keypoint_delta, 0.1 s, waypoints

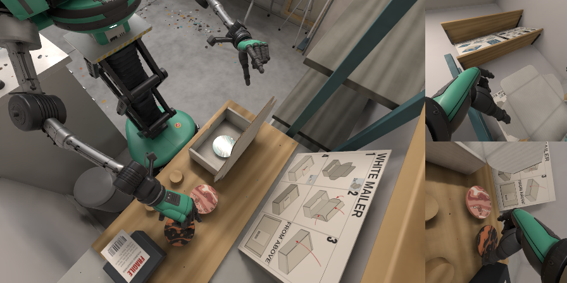R -71 633 44, -2 90 -44, 100 0 -3, 70, tips 15 -12 123, 15 102 125, 6 44 74, -10 41 66, -21 39 59. L 145 453 443, 23 44 -87, -12 90 42, 72, tips 15 12 123, 15 -105 124, 6 -44 74, -10 -40 66, -21 -39 60. Base. Camera 715, 3 90 43, 100 -4 0

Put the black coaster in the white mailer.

R500502497497500499506499500t500500500i500503499m500500500r500500500l500500500 L500500501501496498499504502t500500500i500500501m500500500r500500501l500500500 B500500500
